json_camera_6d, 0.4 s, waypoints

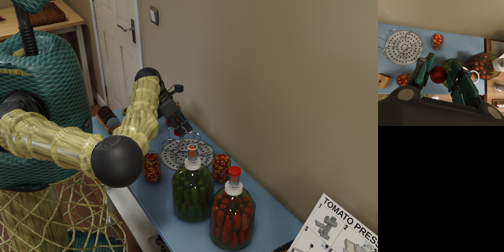R -24 -1 1477, 47 64 61, 33 52 -79, 39. Camera 1911, -2 -83 -56
{"arm": {"position": [-0.024, -0.001, 1.477], "rotation": [0.820, -0.571, -0.038, 0.325, 0.520, -0.790], "gripper": 0.039}}

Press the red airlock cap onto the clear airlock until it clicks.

{"arm": {"position": [0.015, 0.024, 1.403], "rotation": [0.833, -0.531, -0.152, 0.194, 0.539, -0.819], "gripper": 0.030}}
